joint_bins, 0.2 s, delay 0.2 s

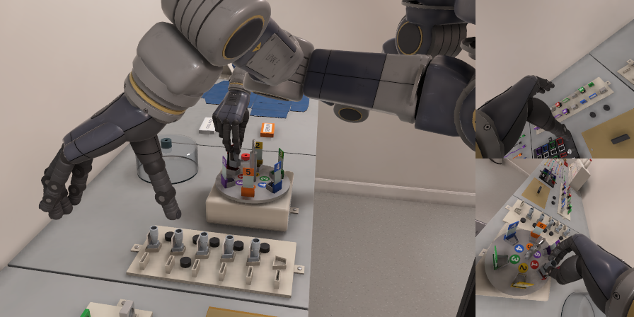R joints 56 49 -55 79 78 -96 -66, 479 -261 156, -2 3 -100, 23 97 2, 9, tips 15 34 124, 24 58 125, 6 58 125, -10 42 56, -22 42 51. L joints -22 91 67 101 -58 -102 -69, 497 343 359, 0 0 -100, -100 0 0, 96, tips 15 12 123, 21 -106 124, 4 -106 125, -13 -107 122, -28 -104 102. Torso joints 698. Base. Camera 302 710 612, 16 -88 -44, -98 -18 1

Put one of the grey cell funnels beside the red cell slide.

128 126 127 127 126 130 125 0 128 128 128 128 128 128 128 128 128 128 128 128 128 128 128 128 128 128 128 128 128 128 255 128 128 128 128 128 128 128 128 128 128 128 128 128 128 128 128 128 128 128
